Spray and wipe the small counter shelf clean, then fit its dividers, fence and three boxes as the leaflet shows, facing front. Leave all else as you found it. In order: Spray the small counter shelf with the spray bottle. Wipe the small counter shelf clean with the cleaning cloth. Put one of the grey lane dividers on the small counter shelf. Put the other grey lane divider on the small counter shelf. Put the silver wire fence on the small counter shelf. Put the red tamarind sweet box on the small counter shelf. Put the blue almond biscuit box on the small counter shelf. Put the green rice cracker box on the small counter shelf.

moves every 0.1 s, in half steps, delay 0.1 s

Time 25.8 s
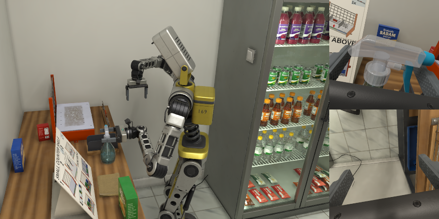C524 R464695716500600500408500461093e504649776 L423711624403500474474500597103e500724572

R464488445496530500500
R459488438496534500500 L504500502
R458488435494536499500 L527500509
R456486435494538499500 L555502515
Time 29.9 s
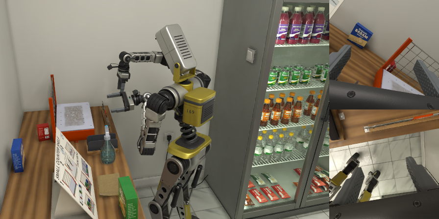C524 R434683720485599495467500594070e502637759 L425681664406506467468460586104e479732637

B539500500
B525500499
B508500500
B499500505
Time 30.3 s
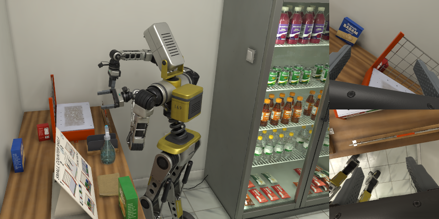C524 R421684729486599495467500594070e492638766 L413681673406506467468461586104e469732644

B497500513
B499500521
B500500528
L499500497 B501500535
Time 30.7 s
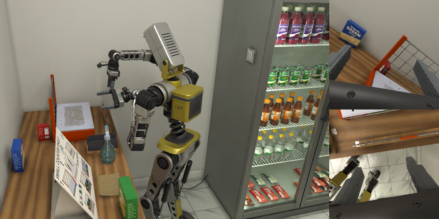C524 R420684723486599494463500593070e487638764 L414681667407506463464460584104e471732640

R501500498500498500500 B501500541
B500500548
R498500499 B500500554
B500500559
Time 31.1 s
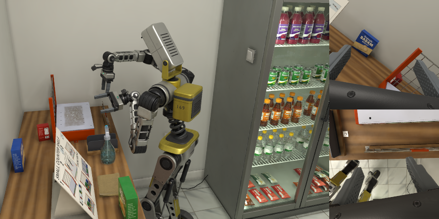C524 R413684709487599492450500587070e474638757 L415681652413506451453460579104e476732633

B500500564
L500500500 B500500569
B500500573
R501500498 L501500498 B500500577
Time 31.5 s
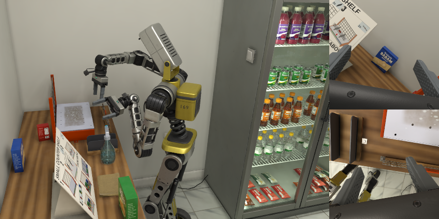C524 R407684686489599490434500575070e456638745 L420681630425506435438460568104e484732623

B500500579
B500500581
B500500582
B500500583
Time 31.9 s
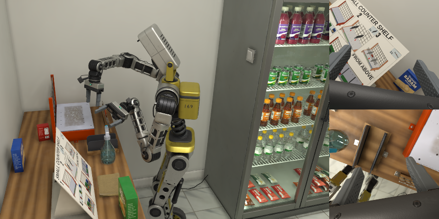C524 R407684656492599488418500557070e440638726 L433681606443506418423460551104e496733615

B500500583
B500500582
B500500581
B500500579
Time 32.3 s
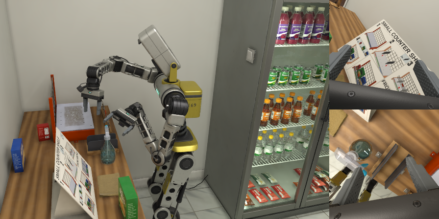C524 R412684631494599486407500537070e430638708 L449681587462506408414460533104e507733610

B500500576
B500500572
B500500568
B500500564
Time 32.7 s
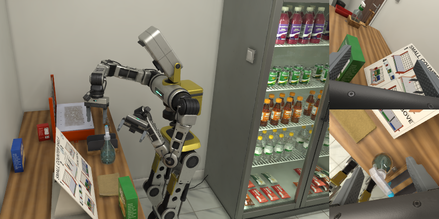C524 R426684603498599485401500512070e423638680 L472681570487506401409460509104e524733608

B500500559
L499500502 B500500553
B500500547
R499500502 B500500541
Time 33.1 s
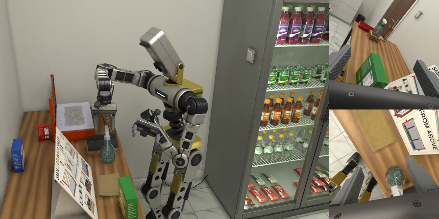C524 R438684587501599485400500494070e422638663 L490681563505506400408460493104e534733609

B500500534
B500500527
R497500501 B500500520
L497500501 B500500512
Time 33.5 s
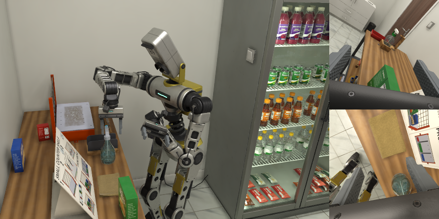C524 R446684579502599485401500485070e423638656 L500681560514506401409460485104e538733609

hold
hold
hold
hold
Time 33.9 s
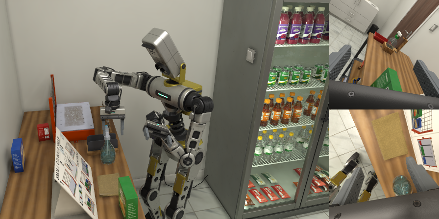C524 R447684578502599485401500483070e423638654 L501681560516506401410460483104e539732610

hold
R488528503500504500500
R476560504500506500500
R470584503500506500500
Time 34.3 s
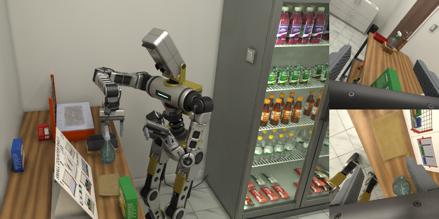C524 R446688578502599485401500485070e422639654 L502681560516506401410460483104e539732610

R472594498500506500500
R480600490
R488602483500502500500
R494600480
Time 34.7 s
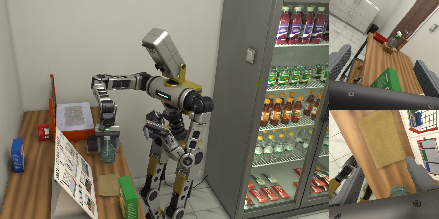C524 R441712576502599485401500488070e419652653 L502681560516506401410460483104e539732610

R494592480
R496572485
R496550489
R498526495
